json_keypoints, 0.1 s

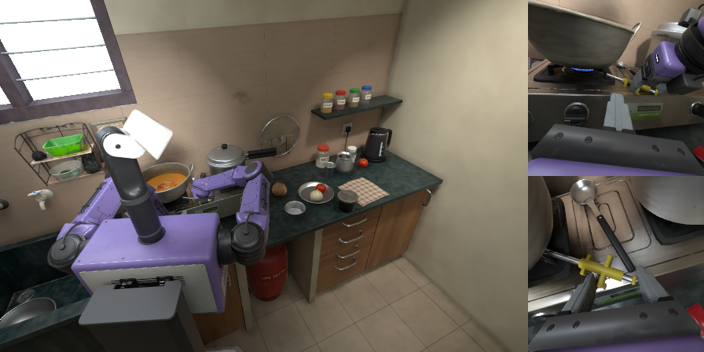R 629 11 145, 57 15 -81, 24 -97 -1, 71. L 516 87 156, 98 11 -14, 11 -99 0, 0. Base. Camera -432 -299 974, 83 -1 -55, -4 -100 -5
{"right": {"points": [560.2, -7.5, 241.4, 617.8, 54.6, 144.9, 640.0, -33.5, 144.3]}, "left": {"points": [397.9, 74.5, 173.1, 517.1, 77.3, 156.1, 515.0, 97.2, 156.0]}, "base": [0.0, 0.0, 0.000]}

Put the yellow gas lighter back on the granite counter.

{"right": {"points": [560.3, -7.6, 242.2, 618.4, 52.7, 145.8, 639.7, -31.7, 145.1]}, "left": {"points": [398.1, 74.6, 173.1, 517.2, 77.3, 156.0, 515.1, 97.2, 155.9]}}
